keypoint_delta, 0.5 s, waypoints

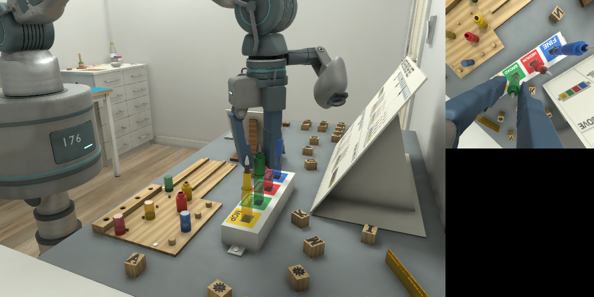R 71 217 535, 2 100 0, 97 -2 25, 26. Base. Camera 336, -1 34 94, 100 2 0

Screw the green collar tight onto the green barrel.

R493500510533500470462500537 B500500500
